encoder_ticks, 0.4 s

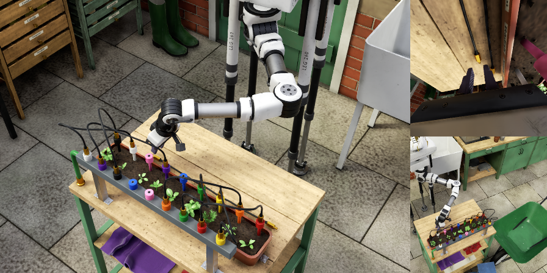R joints -40 87 88 100 79 77 -137, 732 -169 906, -7 -34 -94, 98 -21 1, 23. Torso joints 639. Base. Camera 1743 504 2199, -63 -30 -72, -43 90 -1
1596,3040,3053,3189,2946,2922,493,23,639,0,0,2048

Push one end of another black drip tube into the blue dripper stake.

1591,3008,3097,3189,2990,2880,492,23,639,0,0,2048
